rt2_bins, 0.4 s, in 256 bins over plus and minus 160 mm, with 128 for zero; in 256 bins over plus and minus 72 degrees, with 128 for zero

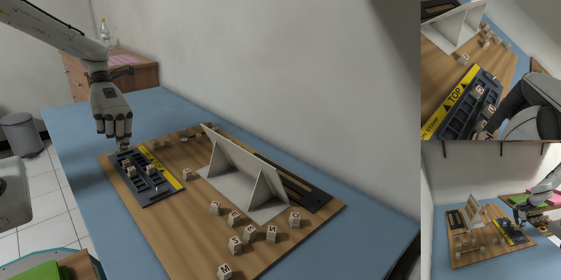R 474 -58 95, -10 0 -100, 2 -100 0, 5, tips 21 46 176, 23 81 178, 9 65 89, -14 60 80, -31 59 72. Base. Camera 295 -806 511, 51 71 -49, 81 -58 0

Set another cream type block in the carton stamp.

0 122 129 124 128 128 128 255 128 128 128 128 128 128 128 128 128 128 128 128 128 128 128 128 128 128
